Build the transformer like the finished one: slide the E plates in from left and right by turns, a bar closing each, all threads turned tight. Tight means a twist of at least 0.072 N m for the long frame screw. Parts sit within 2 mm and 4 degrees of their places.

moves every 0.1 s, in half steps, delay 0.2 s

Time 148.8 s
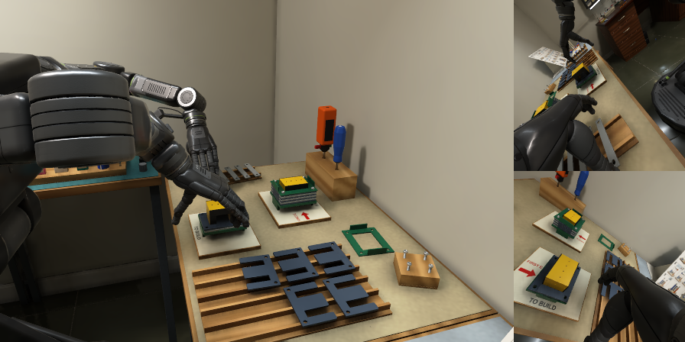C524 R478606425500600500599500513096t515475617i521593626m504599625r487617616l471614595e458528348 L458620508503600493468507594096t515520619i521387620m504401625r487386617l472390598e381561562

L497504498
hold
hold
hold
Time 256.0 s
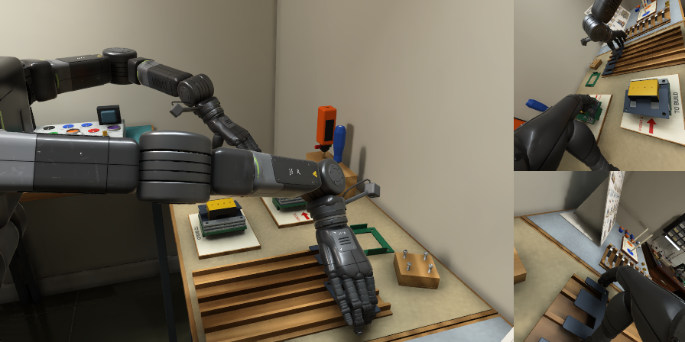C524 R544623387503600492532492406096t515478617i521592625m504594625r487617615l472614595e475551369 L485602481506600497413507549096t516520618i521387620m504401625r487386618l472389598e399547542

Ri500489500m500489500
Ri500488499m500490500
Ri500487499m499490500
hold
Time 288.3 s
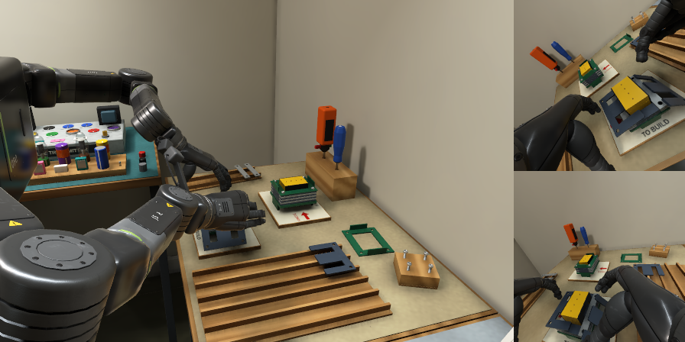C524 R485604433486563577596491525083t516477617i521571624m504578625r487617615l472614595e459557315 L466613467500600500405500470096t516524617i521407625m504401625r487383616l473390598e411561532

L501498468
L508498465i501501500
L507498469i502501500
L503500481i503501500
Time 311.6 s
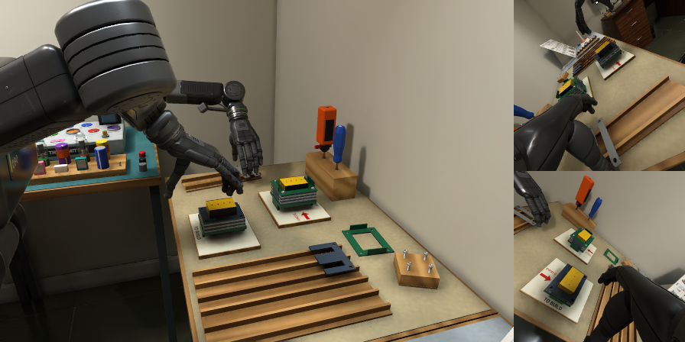C524 R474592431501600500595499530096t515475617i521593625m504599625r487617616l472614595e467513352 L488618522503600493468507594096t515520619i521387620m504400625r487386618l472389597e407563535

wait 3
L499510497
L500522496500502500500
L500528496
L499522494
L498512496
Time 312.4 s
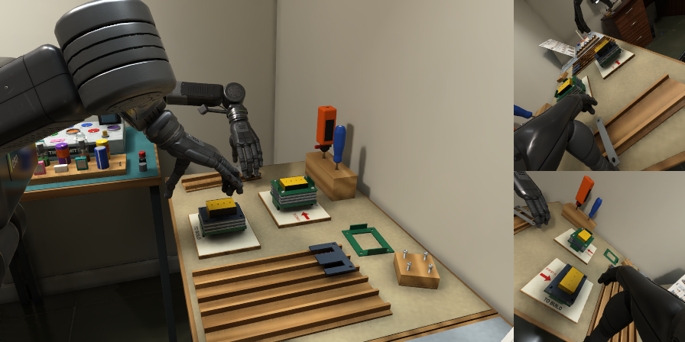C524 R474592431501600500595499530096t515475617i521593625m504599625r487617616l472614595e467513352 L488620522503600493468507594096t515520619i521387620m504401625r487386618l472389597e408564534

hold
hold
Lm500507500
hold
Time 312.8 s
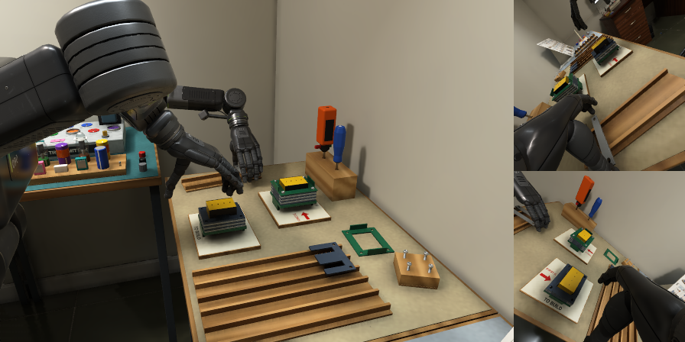C524 R474592431501600500595499530096t515475617i521593625m504599625r487617616l472614595e467513352 L488623522503600493468507595096t515520619i521387620m504401625r487386618l472389597e408566533

Lm500507500
Lm500507500
Lm500507500
Lm500506500
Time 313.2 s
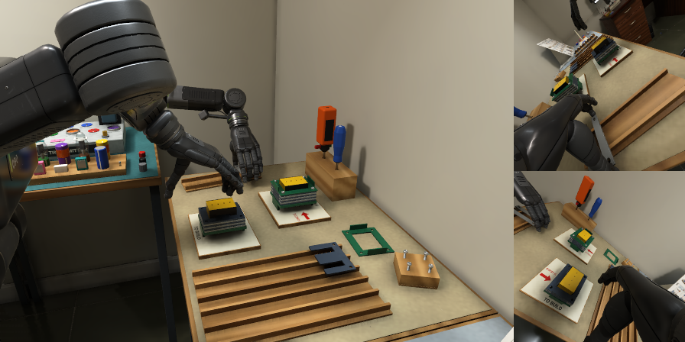C524 R474592431501600500595499530096t515475617i521593625m504599625r487617616l472614595e467513352 L488624522503600493468507595096t515520619i521387620m504409625r487386618l472389597e408566533

Lm500507499
Lm499507499
hold
Lt500498501m500505500
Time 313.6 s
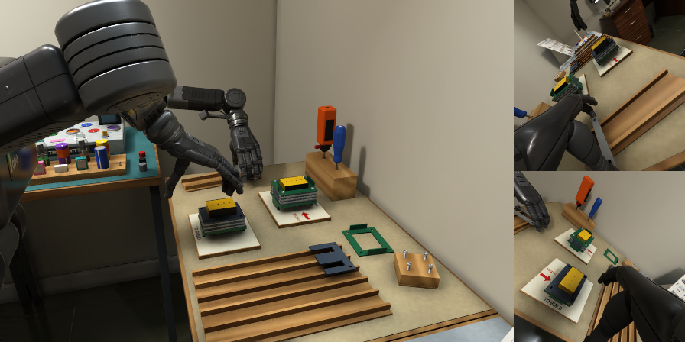C524 R474592431501600500595499530096t515475617i521593625m504599625r487617616l472614595e467513352 L488623522503600493468507595096t515521619i521387620m504413625r487386618l472389597e408566533

hold
Lt499498501
hold
L498494499
L498486499
L498476499
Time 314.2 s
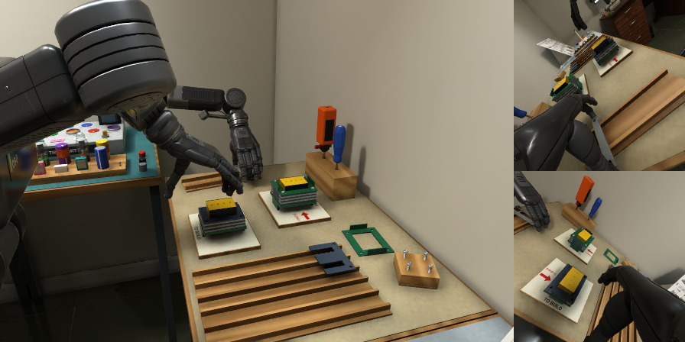C524 R474592431501600500595499530096t515475617i521593625m504599625r487617616l472614595e467513352 L488623522503600493468507595096t515521619i521387620m504414625r487386618l472389597e408566533

L499466497
L499468497
L499478497
L499490497
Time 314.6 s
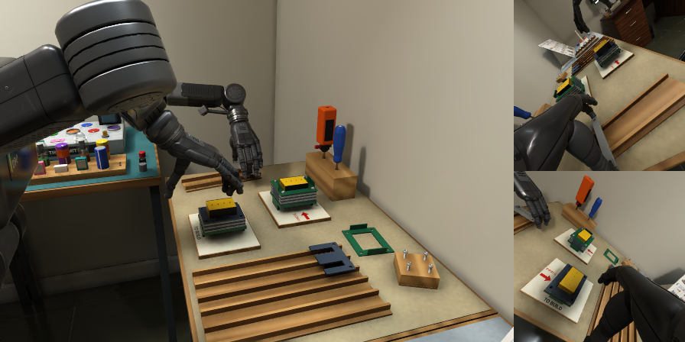C524 R474592431501600500595499530096t515475617i521593625m504599625r487617616l472614595e467513352 L488619522503600493468507595096t515521619i521387620m504414625r487386618l472389597e408564534

hold
hold
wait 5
R515498483500492500500 L496482483500492500500
R532500468500482500500 L494464468500482500500e467482526
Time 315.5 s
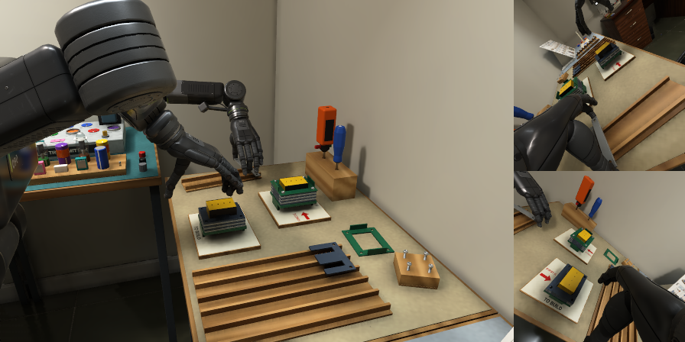C524 R474592431501600500595499530096t515475617i521593625m504599625r487617616l472614595e467513352 L488617522503600493468507595096t515521619i521387620m504414625r487386618l472389597e408563534

R553500449502470501500 L493446451500470500500
R565502437503462499500 L492436438500462500500
R573502432501460498500e471528392 L490438433500458500500
R573502432501460498500e466520410 L490444433500458500500
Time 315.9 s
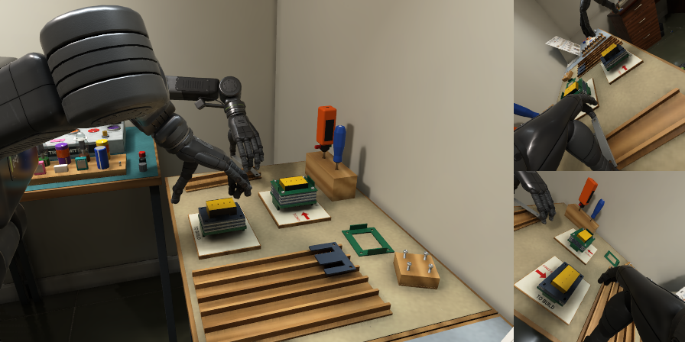C524 R480592426500600500592500540096t515475617i521593625m504599625r487617616l472614595e466515342 L488612517504600494458507591096t515521619i521387620m504414625r487386618l472389597e402560538

R574500435501458498500e467528420 L490460433498458499500
R571502436501460498500e472542428 L492474434498458499500
R567502438499462497500 L492486434499458502500
R556500448499466497500 L493492432499460502500
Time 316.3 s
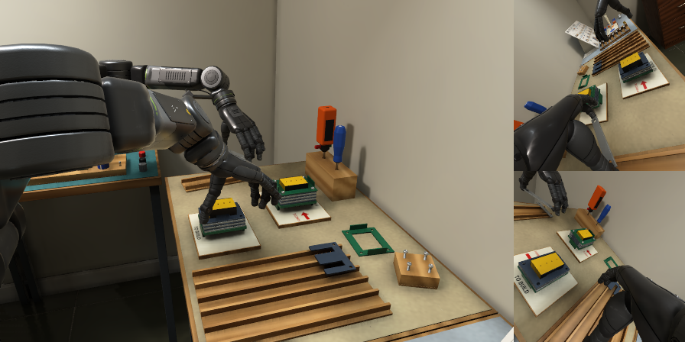C524 R494593414501600501577499564096t515475617i521593625m504599625r487617616l472614595e460520324 L486602504506600496435507575096t515521619i521387620m504414625r487386618l472389597e395555544

R535498467501478498500 L490498433499458502500
R513498487 L490498433498458499500
L491498435498458499500
L491498435500458500500
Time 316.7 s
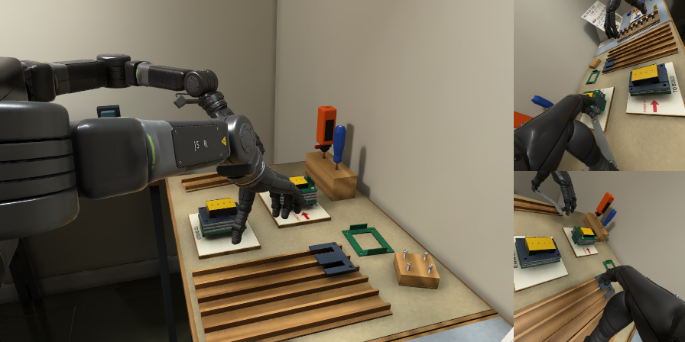C524 R506593404501600502562498579096t515475617i521593625m504599625r487617616l472614595e457526315 L485601491506600497416507554096t515521619i521387620m504414625r487386618l472389597e394551544

L491500435500458500500
L492500434500458500500
L494504435500458500500e556508464
L494508435500458500500e564508455
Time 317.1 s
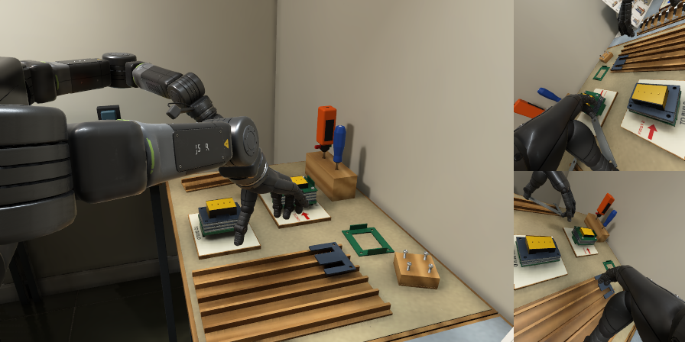C524 R506593403501600502561498579096t515475617i521593625m504599625r487617616l472614595e456527315 L483601478507600499404507529096t515521619i521387620m504414625r487386618l472389597e400551541

L492514434498458499500e566512447
L491518435498458499500
L492514445500464500500
L493510458500472500500
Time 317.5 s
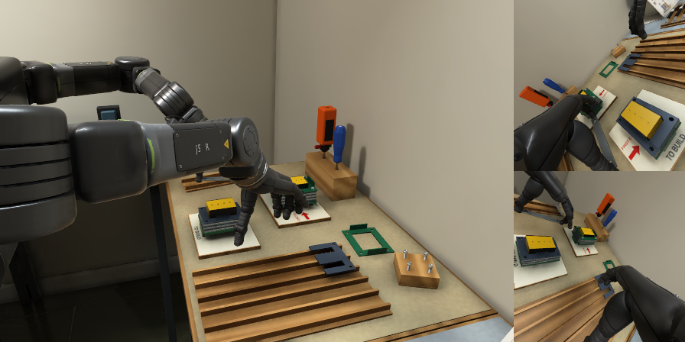C524 R506593403501600502561498579096t515475617i521593625m504599625r487617616l472614595e457527315 L482603466507600501400507501096t515521619i521387620m504414625r487386618l472389597e412553533

L496504476500484500500
L497502489499492502500
hold
L497498501
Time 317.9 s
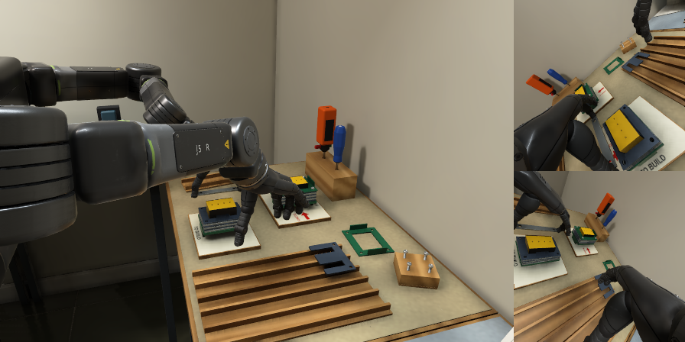C524 R506593403501600502561498579096t515475617i521593625m504599625r487617616l472614595e457526315 L481605457508600502402508481096t515521619i521387620m504414625r487386618l472389597e421556524

hold
hold
hold
hold
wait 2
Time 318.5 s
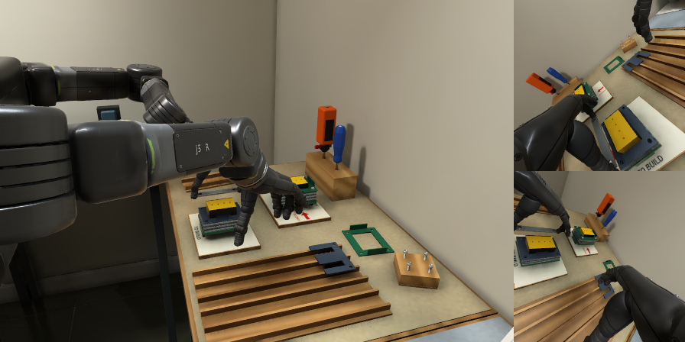C524 R506593403501600502561498579096t515475617i521593625m504599625r487617616l472614595e457526315 L481605456507600502402507480096t515521619i521387620m504414625r487386618l472389597e421556523

hold
R495498504 L495498504
hold
hold
L499498502
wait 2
L498516499
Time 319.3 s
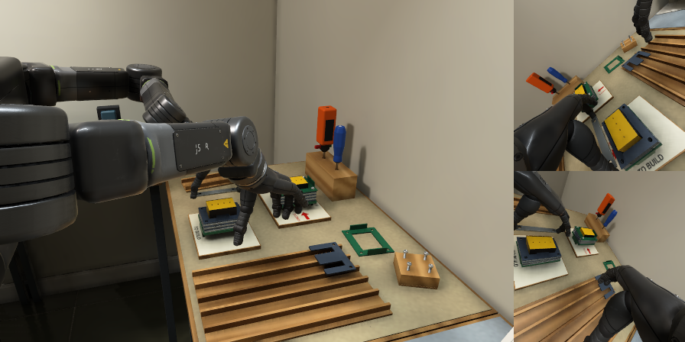C524 R506593404501600502561498579096t515475617i521593625m504599625r487617616l472614595e457526315 L481605457507600502402507480096t515521619i521387620m504414625r487386618l472389597e421556524

L498534499501502498500
L499542497
L499534497
L498520496e502506497
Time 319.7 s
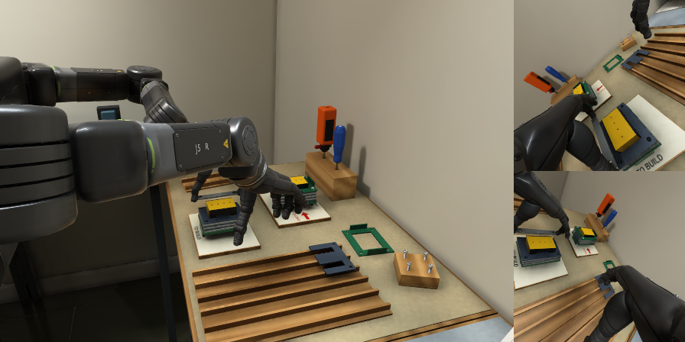C524 R506593404501600502561498579096t515475617i521593625m504599625r487617616l472614595e457526315 L481609456507600502402507480096t515521619i521387620m504414625r487386618l472389597e421558523

L499506497
hold
hold
hold
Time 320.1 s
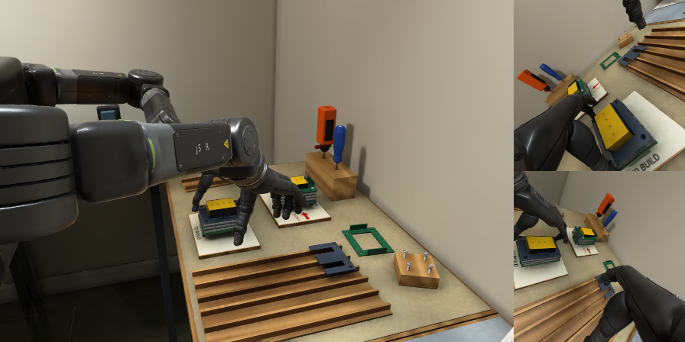C524 R506593404501600502561498579096t515475617i521593625m504599625r487617616l472614595e457526315 L482614456507600502402508481096t515521619i521387620m504414625r487386618l472389597e421560522

Lt500499500m500493500
Lt500499500
Lt500501500m500493500
Lt500501500m500493500
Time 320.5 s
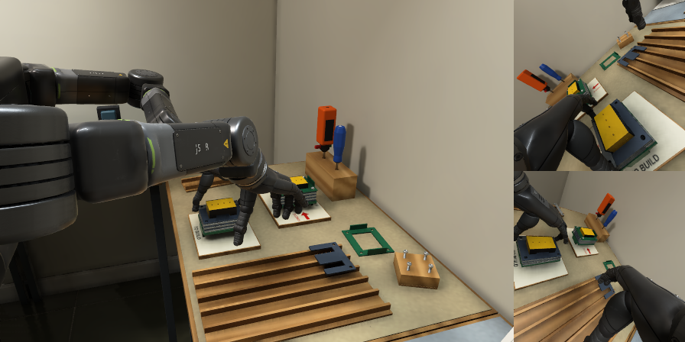C524 R506593404501600502561498579096t515475617i521593625m504599625r487617616l472614595e457526315 L482614456507600502402508481096t515521619i521387620m504413626r487386618l472389597e421560522

Lm500494500
Lt500499500
hold
hold
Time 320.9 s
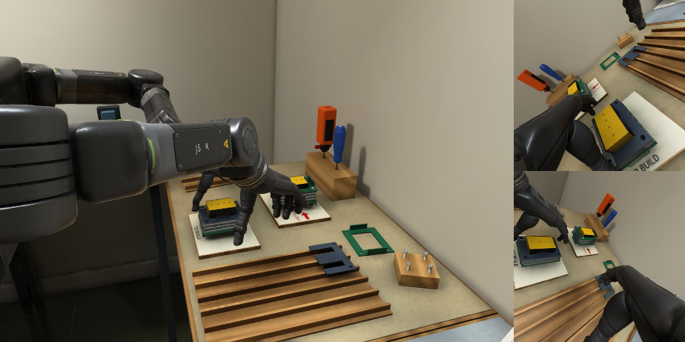C524 R506593404501600502561498579096t515475617i521593625m504599625r487617616l472614595e457526315 L482614456507600502402508481096t515522619i521387620m503403626r487386618l472389597e421560522

hold
L494492501
L494482501
L494472501
L496466500
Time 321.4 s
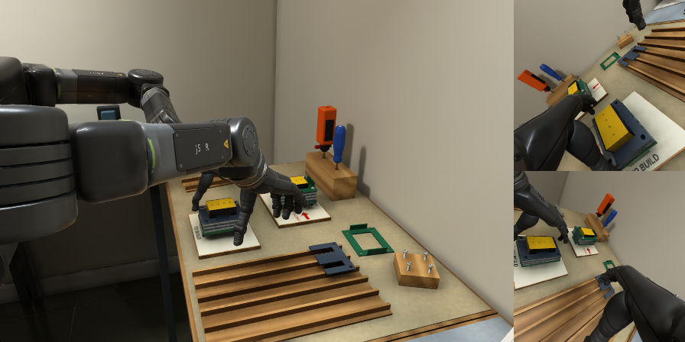C524 R506593404501600502561498579096t515475617i521593625m504599625r487617616l472614595e457526315 L481613456507600502402508481096t515521619i521387620m503402626r487386618l472389597e421560522

L496460500
L496456500
L496468502500502500500
hold
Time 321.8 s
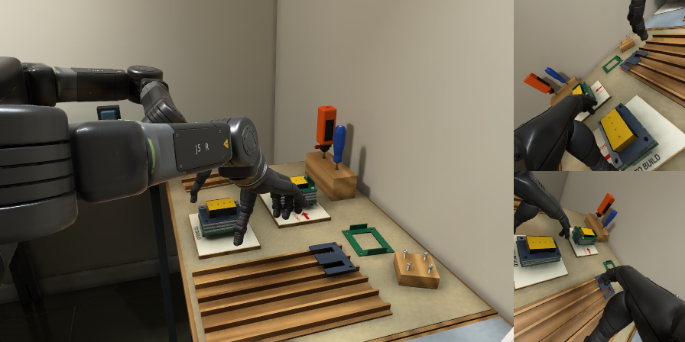C524 R506593404501600502561498579096t515475617i521593625m504599625r487617616l472614595e457526315 L481606455508600502402508481096t515521619i521387620m503402626r487386618l472389597e421557523

hold
hold
B502499504
B507495516
B514489534
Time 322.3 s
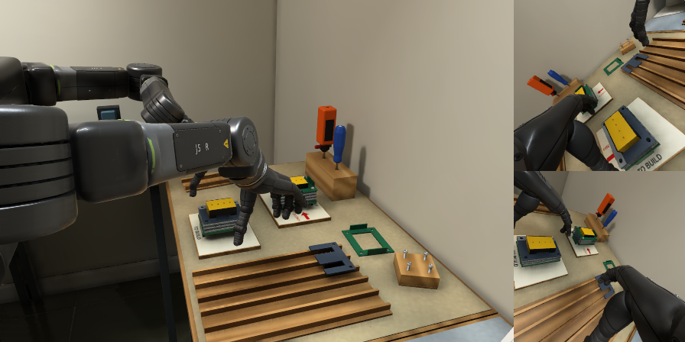C524 R506593404501600502561498579096t515475617i521593625m504599625r487617616l472614595e457526315 L481604456507600502402508482096t515521619i521387620m503401626r487386618l472389597e421555523

B522484550
B527481561
B530480566
B530480567
